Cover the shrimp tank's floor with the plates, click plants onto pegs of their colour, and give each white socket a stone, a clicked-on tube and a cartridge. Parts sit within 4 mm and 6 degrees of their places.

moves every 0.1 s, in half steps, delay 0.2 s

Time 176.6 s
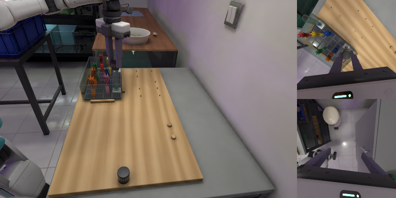C537 R477564199500600500492500400128e403492189 L471580419500600500585500447031e404529448

L504500501
L504500503
L501498504
L500498502
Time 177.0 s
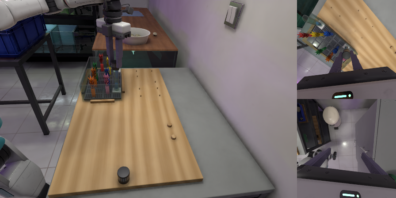C537 R477564199500600500492500400128e403492189 L472580420500600500585500447031e404528448

L498500502
L498500500
L498500498
L500504498
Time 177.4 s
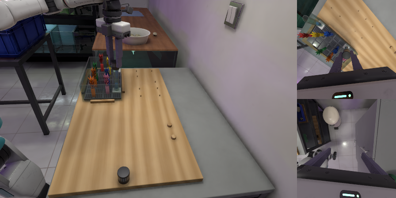C537 R477564199500600500492500400128e403492189 L471580420500600500585500447031e403529448

L502510498
hold
hold
hold
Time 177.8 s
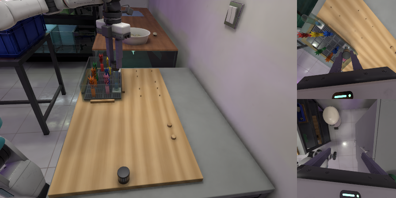C537 R477564199500600500492500400128e403492189 L472581420500600500585500447031e404529448

L500504500
L500508500500500500511
hold
hold
hold
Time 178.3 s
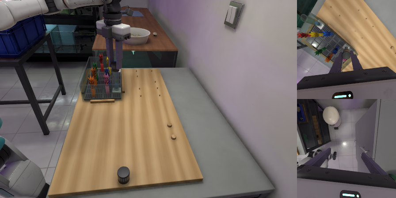C537 R477564199500600500492500400128e403492189 L472582420500600500585500447031e403529448

L500496500
L500476500
L501456496500500500509
L503452484
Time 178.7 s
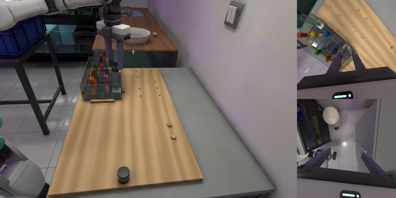C537 R477564199500600500492500400128e403492189 L472582420500600500585500447042e403529448

L506460469
L512482441e537484487
L515506417e548482483
L517520406e555484479
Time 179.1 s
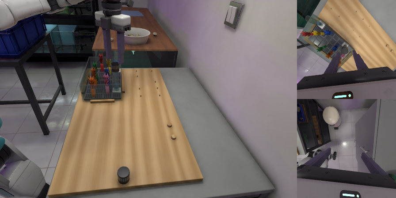C537 R477564199500600500492500400128e403492189 L472573416500600500585500447051e407527447

L518528402e561486474
L519528400
L517526399
L517524399
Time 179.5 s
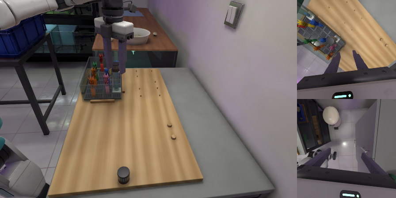C537 R477565199500600500492500400128e403492189 L476576396500600501585500447051e419523443

L518524402
L520526402e566492446
L518526402e566492438
L518524402e563496433
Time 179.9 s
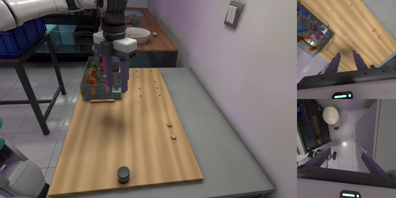C537 R477564199500600500492500400128e403492189 L480582374500600501585501447051e435522433

L518526402
L518526402
L518524402
L518524402
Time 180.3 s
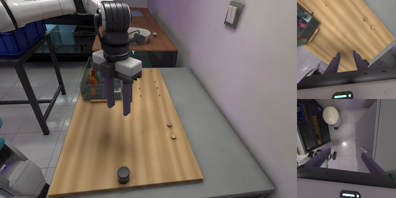C537 R477565199500600500492500400128e403492189 L485587352500600501585501447051e450521418

L520526402
L517526408
L515524419
L513532437
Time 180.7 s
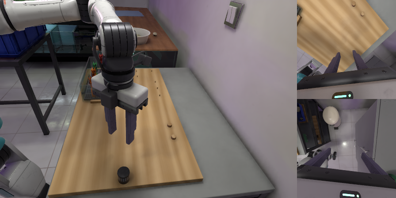C537 R477564199500600500492500400128e403492189 L489593331500600501585501447051e460523400

L509540457
L505536476e504514478
L502526492e502506492
L500514498
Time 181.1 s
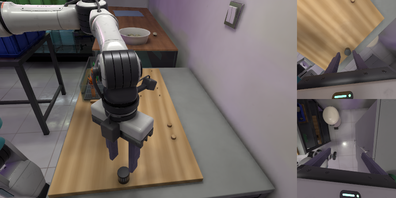C537 R477565199500600500492500400128e403492189 L492600316500600501585501447051e464527386

L500506500
hold
hold
hold
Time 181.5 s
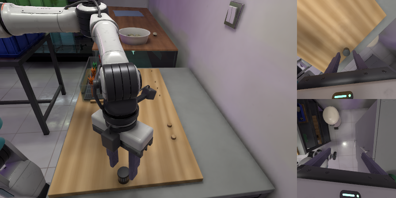C537 R477565199500600500492500400128e403492189 L492604315500600500585500447051e465528384

L500518500
L498536498
L498536500
L500522500500500500460
L500512500500500500460
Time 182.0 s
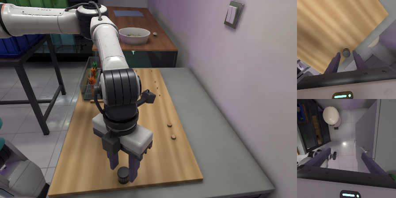C537 R477564199500600500492500400128e403492189 L492608315500600500585500447051e465530384

L500506500500500500460
L500504500
hold
L500500500500500500463
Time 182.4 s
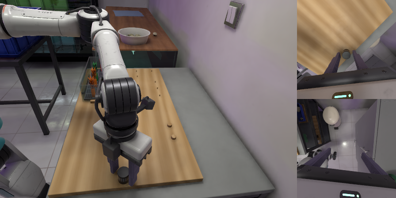C537 R477565199500600500492500400128e403492189 L492611315500600500585500447051e465532384

hold
hold
L500474502
L499446506
L496428518
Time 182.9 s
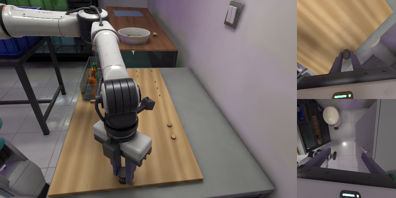C537 R477565199500600500492500400128e403492189 L492612315500600500585500447031e465532384

L495422536
L491426563
L486436587500498502500
L481452604500496502500
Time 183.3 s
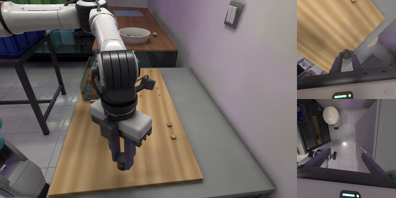C537 R477565199500600500492500400128e403492189 L491597319501600500585500447031e464525389

L481462614
L480470618502496500500e446488595
L479474620e439490590
L479474620502496502500e431496586
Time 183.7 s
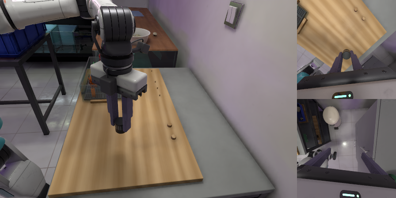C537 R477565200500600500492500400128e403492189 L487586341501600499586499449031e455520410

L481474623502494502500
L481474621
L481474621502496500500
L481472621502494500500
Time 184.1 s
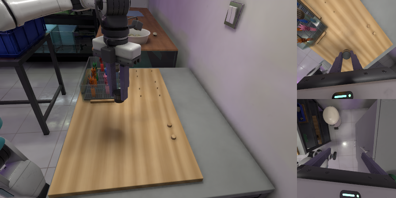C537 R477565199500600500492500400128e403492189 L483580367500600499588499452031e440520429

L479474622
L481474623502496502500
L481472621502494500500
L481472621502494500500
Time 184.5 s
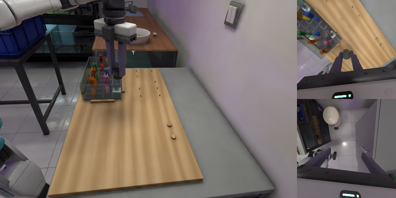C537 R477565199500600500492500400128e403492189 L478574394501600499589499454031e421523442

L481474621502496500500
L481474621502496500500
L483474615502496500500
L487482581
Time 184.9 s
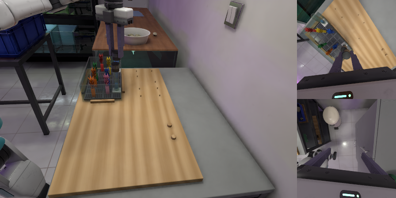C537 R477564199500600500492500400128e403492189 L473568421500600499591499458031e407526447

L495492544502498500500
L499494526
L497494524
L497494526
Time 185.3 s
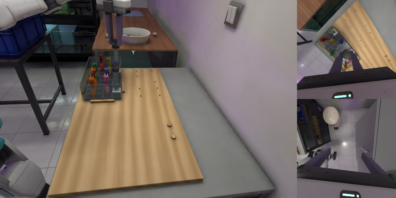C537 R477564200500600500492500400128e403492189 L470564439500600499592500460031e402528449

L497496526
L497496526502498500500e496498499
L497494526e498496500
L497494526e498498500
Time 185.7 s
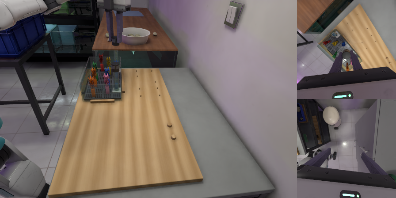C537 R477564200500600500492500400128e403492189 L469563444500600500592500460031e401528449

L494496538e496502501
Re498508500 L491500555500498500500e492504500
L489500565e494500501
L489510571e494504501
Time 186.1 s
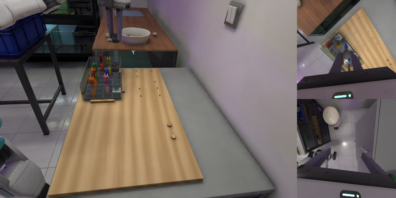C537 R477565199500600500492500400128e403492189 L468561451500600500592500461031e401527449

L489530565500498500500
L492550549502498500500
L496560530e483520503
L497556514e483520503
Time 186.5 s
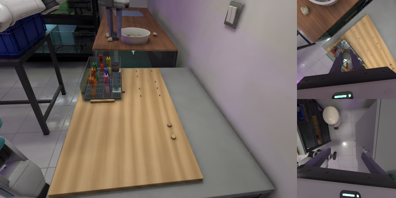C537 R477565199500600500492500400128e403493189 L465565465500600499592500462031e399528449

Re500502498 L499542504e492526500
L500526500
L502518498
hold
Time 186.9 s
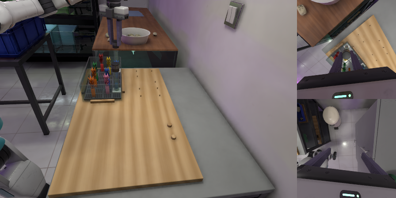C537 R477564200500600500492500400128e403493189 L464576469499600500593501462031e396532450

hold
hold
L501504496511500496500
L499508494520500492500e473530501
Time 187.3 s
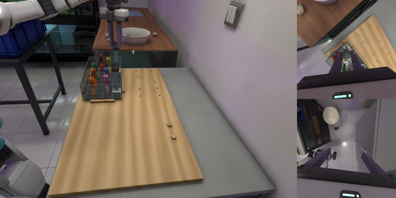C537 R477565200500600500492500400128e403493189 L465578469500600500593500462031e396534449

L497508495518500491500e473524501
L498508498509500494500e482512500
L500508500e492504500
L502506502e500500500
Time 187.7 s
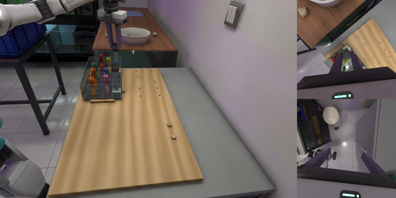C537 R477565199500600500492500400128e403493189 L464579468504599511593500462031e392538449

L501504504e502496500
L503506505e500490502
L501506504495500503500
L501508504491500504500
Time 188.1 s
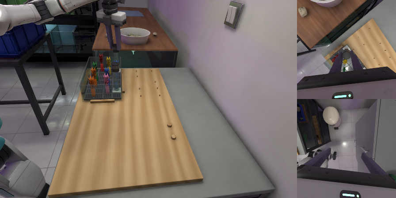C537 R477564199500600500492500400128e403493189 L464580469505599512593500462031e391539449

L502510502487500505500
L502512502485500505500
L502512502487500503500
L502512502493500503500
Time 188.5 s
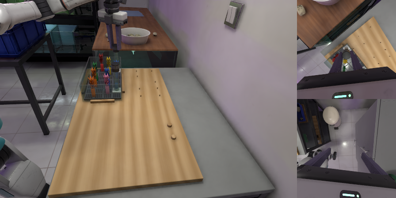C537 R477565199500600500492500400128e403494189 L465580469502600506593500462031e393535450

hold
L500512502498500500500
hold
hold
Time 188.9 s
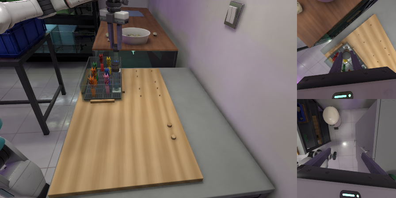C537 R477565199500600500492500400128e403494189 L465580469500600501593501462031e395533450

L502506502
L502502502
hold
L498502502
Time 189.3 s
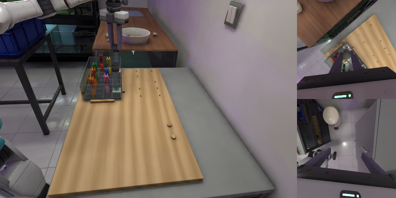C537 R477565199500600500492500400128e403494189 L465580469500600500593500462031e395533450

hold
L496502499
L498502498
L501502496
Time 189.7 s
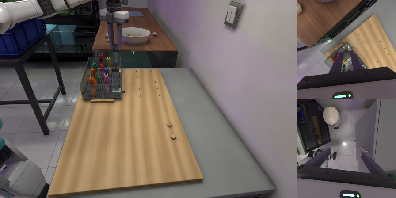C537 R477565199500600500492500400128e403494189 L465580469500600500593500462031e395533450

L503500496
L505498497
L504498499
L504498501
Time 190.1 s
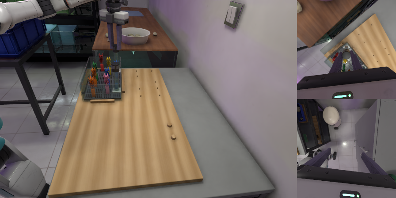C537 R477564200500600500492500400128e403494189 L464581469500600500593500462031e395534450

hold
L502500502
L502504500
L500508500
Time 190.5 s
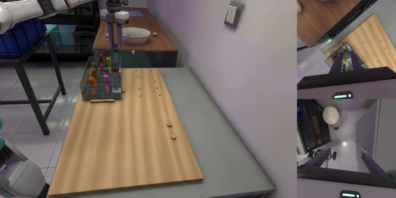C537 R477564200500600500492500400128e403494189 L465580469499600500593500462031e395533450

hold
hold
hold
L500504500
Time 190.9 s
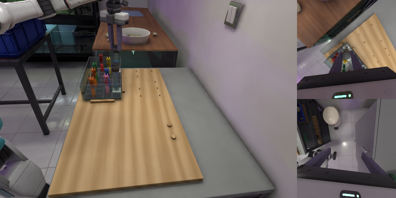C537 R477564200500600500492500400128e403494189 L465582469500600500593500462031e395534450

L500508500500500500511
hold
L500502500
hold
L500496500
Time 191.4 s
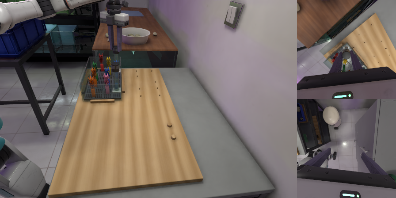C537 R477565199500600500492500400128e403494189 L465583469500600500593500462039e395534450

L500474500
L500454500
L497456495
L495470493
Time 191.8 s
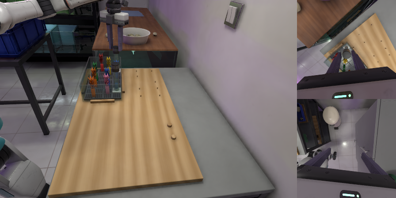C537 R477564200500600500492500400128e403494189 L465580469500600500593500462042e395533450

L494478491
L494478491
L494478491
L494478491
